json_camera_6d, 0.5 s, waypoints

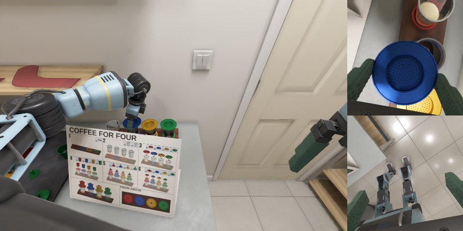R 255 92 211, 0 76 64, 92 25 -30, 110. L -198 28 682, -30 72 62, 8 -63 77, 86. Base. Head 15 40. Camera 620, 0 -77 -64
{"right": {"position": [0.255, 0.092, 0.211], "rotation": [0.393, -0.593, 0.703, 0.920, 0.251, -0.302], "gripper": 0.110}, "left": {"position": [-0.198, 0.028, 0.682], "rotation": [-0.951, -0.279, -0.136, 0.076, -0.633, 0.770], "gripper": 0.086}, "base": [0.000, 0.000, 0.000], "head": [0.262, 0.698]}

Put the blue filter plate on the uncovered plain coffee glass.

{"right": {"position": [0.255, 0.092, 0.211], "rotation": [0.393, -0.593, 0.703, 0.920, 0.252, -0.302], "gripper": 0.110}, "left": {"position": [-0.196, 0.044, 0.708], "rotation": [-0.954, -0.230, -0.195, -0.002, -0.642, 0.767], "gripper": 0.076}, "base": [0.000, 0.000, 0.000], "head": [0.259, 0.698]}
